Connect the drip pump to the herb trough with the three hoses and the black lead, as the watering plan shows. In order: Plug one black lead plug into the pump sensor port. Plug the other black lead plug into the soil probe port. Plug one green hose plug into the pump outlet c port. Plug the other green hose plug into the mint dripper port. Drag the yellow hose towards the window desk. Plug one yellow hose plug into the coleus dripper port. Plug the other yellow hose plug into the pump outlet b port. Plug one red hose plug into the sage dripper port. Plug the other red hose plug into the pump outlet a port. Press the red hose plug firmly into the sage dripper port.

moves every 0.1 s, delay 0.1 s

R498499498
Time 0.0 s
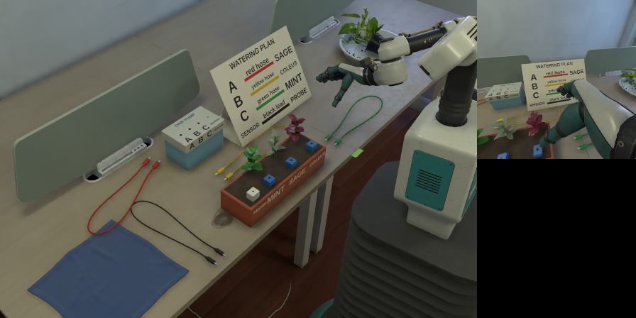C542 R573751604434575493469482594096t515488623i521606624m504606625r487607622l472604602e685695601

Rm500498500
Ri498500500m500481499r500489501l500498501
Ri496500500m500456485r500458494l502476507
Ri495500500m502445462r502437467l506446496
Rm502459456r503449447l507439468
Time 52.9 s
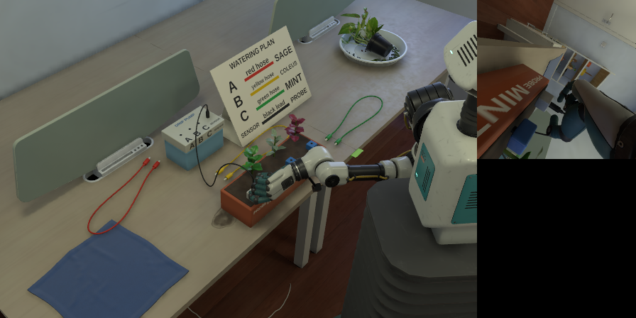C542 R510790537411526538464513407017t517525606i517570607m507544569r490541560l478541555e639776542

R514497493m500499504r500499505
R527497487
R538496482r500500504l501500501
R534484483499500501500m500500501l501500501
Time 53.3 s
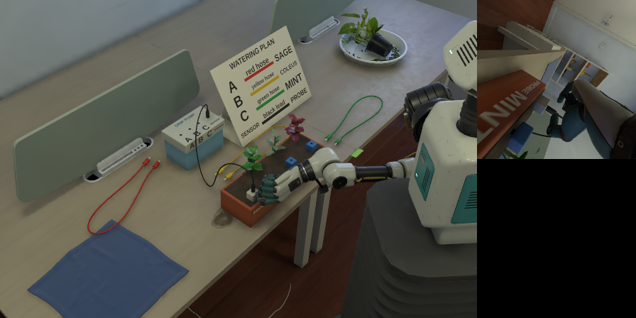C542 R517790534411527538464513407015t517526606i517568608m506543574r490540565l478539558e644775540

R517465488499500504500r500500501
R491451495498500507500
R468449500497500509500
R453451505495500508500
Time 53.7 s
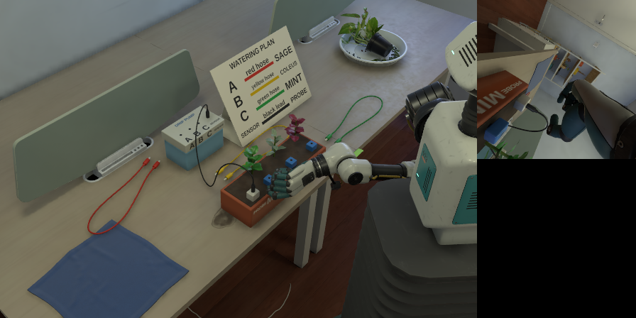C542 R521776531410522537464508407015t517526606i517568608m506543574r490540566l479539559e652773536

R446454508493500506500
R445460513490501500500
R445472520488502493500
R450486526487504485500
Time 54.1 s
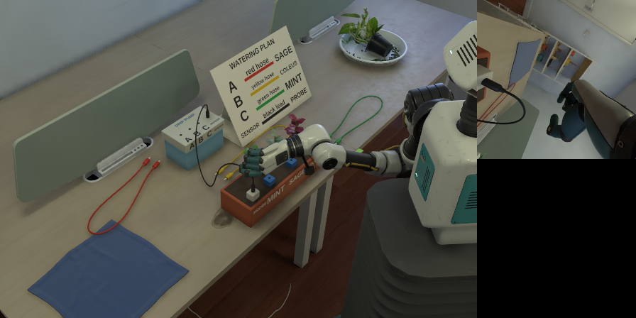C542 R500760535409522536463497407015t517526606i517568608m506543574r490540566l479539559e629776546

R459501530486506480500
R472514530486508477500
R482521530487509476500
R489524529487510476500
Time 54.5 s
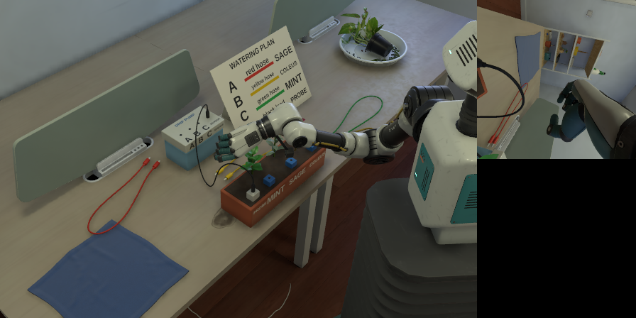C542 R486763547422551536453491412015t517526606i517568608m506543574r490540566l479539559e607770558

R494526528487510477500
R497526526486511478500
R500526524486511478500
R501525521485512478500
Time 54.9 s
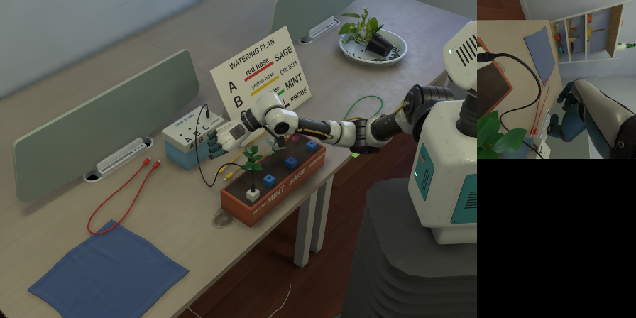C542 R484774558448579533439492421015t517526606i517568608m506543574r490540566l479539559e598765563

R502522519485512479500
R501517518484513481500
R500511518483514482500
R498502517484514484500
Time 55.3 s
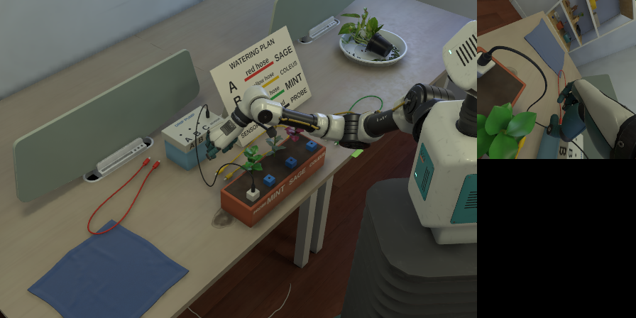C542 R485784566476595520425495434015t517526606i517568608m506543574r490540566l479539559e590761565

R497492516487513488500
R498488511491509492500
R500491505
hold
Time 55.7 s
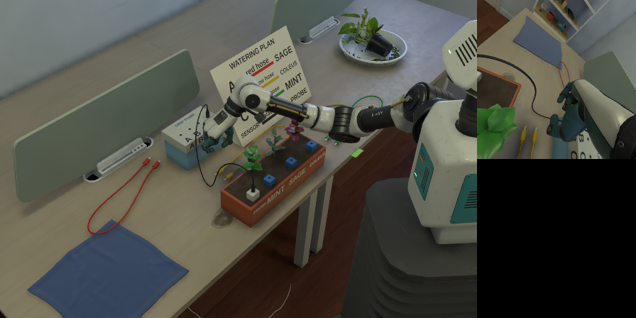C542 R485783571494600506415498447015t517526606i517568608m506543574r490540566l479539559e583755566

hold
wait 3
R502498499
hold
hold
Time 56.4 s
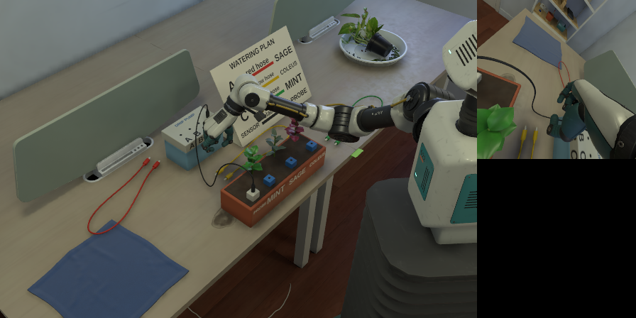C542 R485782571494600506415498447015t517526606i517568608m506543574r490540566l479539559e582755566

hold
B500500497
B502499490
B504498478
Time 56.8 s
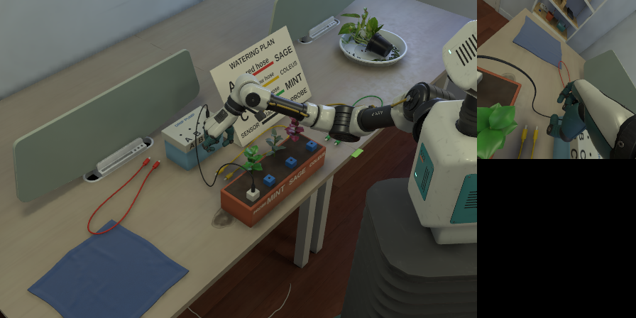C542 R486782572494600506415498448015t517526606i517568608m506543574r490540566l479539559e583755567

B507496466
R500499500 B509495454
B511494445
B512493436
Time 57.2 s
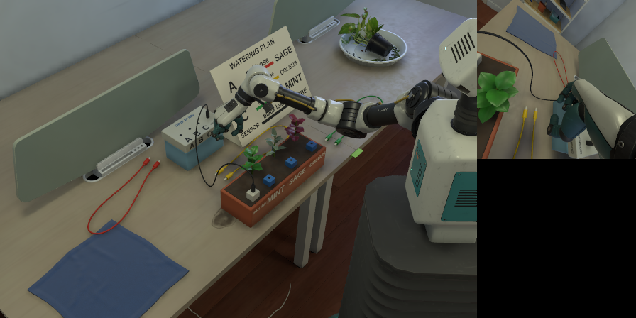C542 R494782588495600507410498457015t517526606i517568608m506543574r490540566l479539559e589755571

B513492428
B514492423
B515491419
B516491417
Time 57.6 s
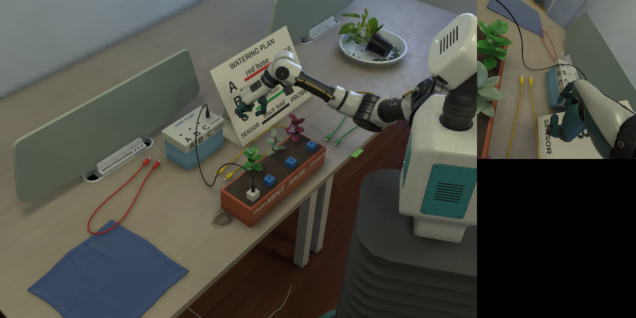C542 R516782615496600508403498477015t517526606i517568608m506543574r490540566l479539559e604755579

B515491418
B515491419
B514491423
B513492429
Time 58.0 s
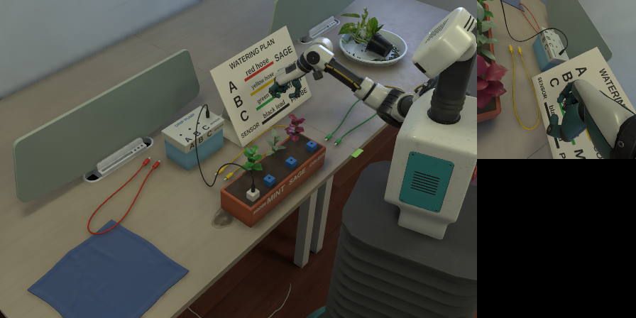C542 R546782641498600508400498500015t517526606i517568608m506543574r490540566l479539559e624755585

B512493436
B511494445
B509495454
B506497466
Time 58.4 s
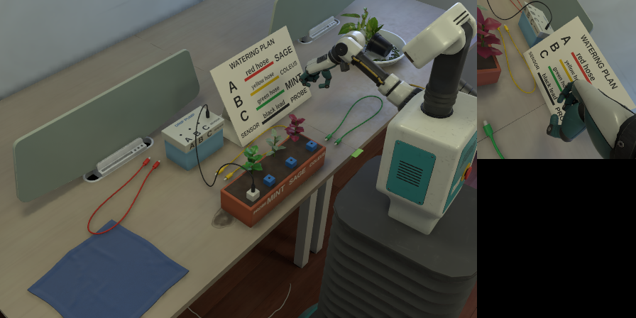C542 R573782654499600509402498517015t517526606i517568608m506543574r490540566l479539559e641755586

B504498477
hold
hold
hold
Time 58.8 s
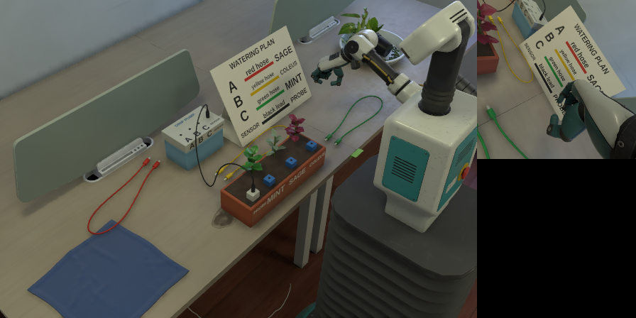C542 R582782658500600509403498523015t517526606i517568608m506543574r490540566l479539559e647755585

R501507496496500500500 B500500500
R503518494490499501500
R505529489484499502500
R507534484480498503500
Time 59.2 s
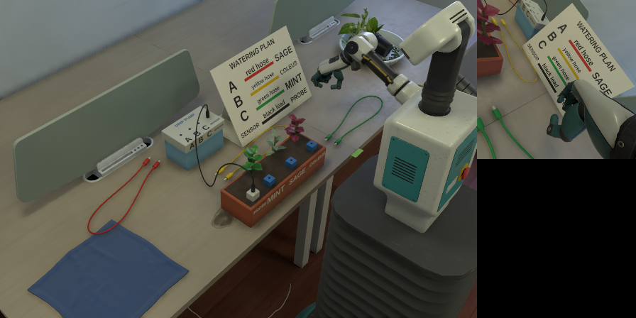C542 R582787656499600500403499522015t517526606i517568608m506543574r490540566l479539559e647755585

R511539479476498504500
R514540476474499505500
R513541474476500505500
R507537475482501504500
